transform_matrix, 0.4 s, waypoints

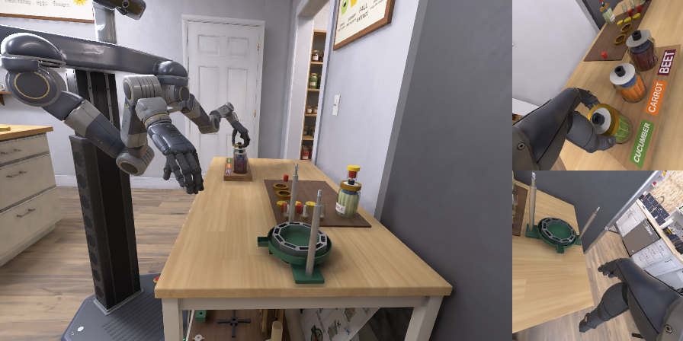R 475 -76 209, 0 0 -100, 100 0 0, 96, tips 15 -12 123, 21 106 124, 4 106 125, -13 107 122, -28 104 102. L 22 732 137, 0 0 -100, -100 -5 0, 64, tips 24 -7 125, 23 -87 125, 5 -86 124, -10 -42 57, -22 -41 52. Base. Camera 927 -436 406, -53 80 -28, 82 56 5
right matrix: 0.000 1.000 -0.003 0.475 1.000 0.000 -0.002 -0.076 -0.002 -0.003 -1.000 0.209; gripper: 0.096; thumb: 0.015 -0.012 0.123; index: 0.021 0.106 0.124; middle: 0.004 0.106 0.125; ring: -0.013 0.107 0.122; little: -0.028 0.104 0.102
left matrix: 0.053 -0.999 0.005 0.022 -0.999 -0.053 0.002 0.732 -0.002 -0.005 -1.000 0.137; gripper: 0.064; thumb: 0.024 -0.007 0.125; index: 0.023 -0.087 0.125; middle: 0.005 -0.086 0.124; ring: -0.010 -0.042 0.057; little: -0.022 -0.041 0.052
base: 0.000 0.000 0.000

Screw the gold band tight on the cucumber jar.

right matrix: 0.000 1.000 -0.003 0.475 1.000 0.000 -0.002 -0.077 -0.002 -0.003 -1.000 0.209
left matrix: 0.044 -0.999 0.002 0.022 -0.999 -0.044 0.000 0.728 0.000 -0.002 -1.000 0.140; gripper: 0.077; thumb: 0.022 0.001 0.124; index: 0.023 -0.094 0.125; middle: 0.005 -0.094 0.124; ring: -0.010 -0.041 0.058; little: -0.021 -0.040 0.052
